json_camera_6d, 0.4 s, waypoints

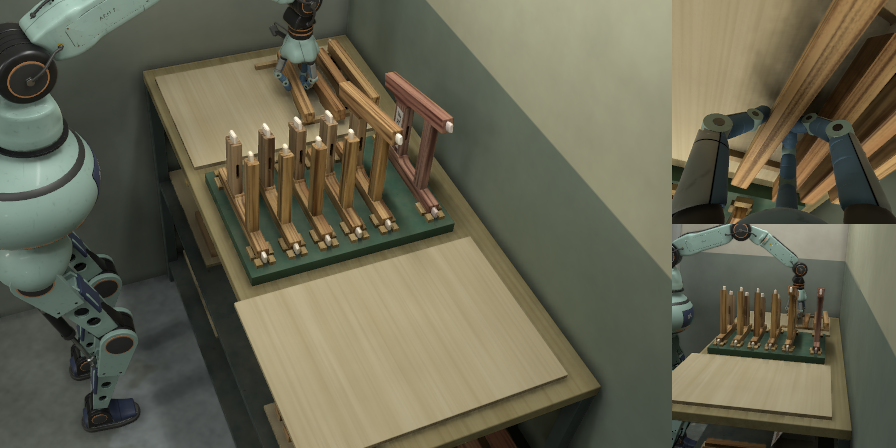R -94 -350 2088, -6 69 72, 96 -17 24, 17, tips 0 -25 146, 6 11 141, -5 11 141. Base. Camera 1315, 7 -69 -72
{"arm": {"position": [-0.094, -0.350, 2.088], "rotation": [-0.288, -0.706, 0.647, 0.956, -0.166, 0.244], "gripper": 0.017, "thumb": [0.000, -0.025, 0.146], "index": [0.006, 0.011, 0.141], "middle": [-0.005, 0.011, 0.141]}, "base": [0.000, 0.000, 0.000]}

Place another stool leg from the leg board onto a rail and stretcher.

{"arm": {"position": [-0.094, -0.354, 2.084], "rotation": [-0.296, -0.705, 0.645, 0.953, -0.172, 0.249], "gripper": 0.002, "thumb": [0.000, 0.010, 0.126], "index": [-0.007, -0.012, 0.126], "middle": [0.008, -0.014, 0.126]}, "base": [0.000, 0.000, 0.000]}
